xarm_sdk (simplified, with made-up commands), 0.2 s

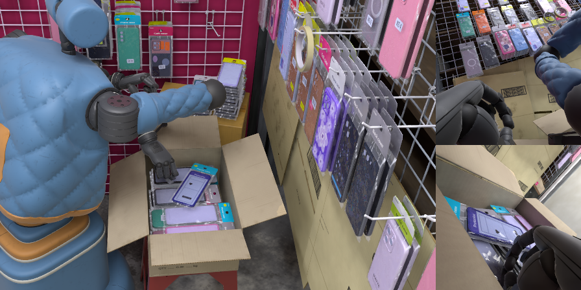R 378 -187 556, -4 -23 -97, -19 -95 24, 0, tips 17 38 105, 25 55 107, 6 45 64, -14 43 57. L 497 7 729, 23 -79 -57, -46 43 -78, 0, tips 17 -39 107, 24 -50 109, 6 -44 71, -13 -40 63. Camera -500 -1155 1684, 61 52 -60, 68 -73 6
right.set_servo_cartesian([378.2, -186.9, 555.9, 166.2, -0.3, -11.0])
right.set_gripper_position(0)
right.move_thumb(17.3, 38.0, 105.5)
right.move_index(24.7, 55.0, 107.2)
right.move_middle(5.6, 44.8, 63.6)
right.move_ring(-13.6, 42.8, 56.6)
left.set_servo_cartesian([497.4, 6.7, 729.1, -126.4, -15.2, -152.7])
left.set_gripper_position(0)
left.move_thumb(16.9, -38.9, 107.2)
left.move_index(24.2, -50.5, 108.8)
left.move_middle(5.6, -44.0, 70.5)
left.move_ring(-13.2, -40.4, 63.0)

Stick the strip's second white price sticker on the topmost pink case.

right.set_servo_cartesian([378.2, -187.6, 555.9, 166.2, -0.3, -11.0])
right.move_thumb(18.1, 39.1, 105.7)
right.move_index(24.8, 54.5, 107.2)
right.move_middle(5.6, 44.8, 65.5)
right.move_ring(-13.6, 42.1, 57.9)
left.set_servo_cartesian([497.6, 6.3, 728.8, -126.5, -15.2, -152.6])
left.move_thumb(17.2, -40.1, 106.9)
left.move_index(24.3, -48.8, 107.9)
left.move_middle(5.6, -43.9, 70.4)
left.move_ring(-13.2, -40.4, 62.9)
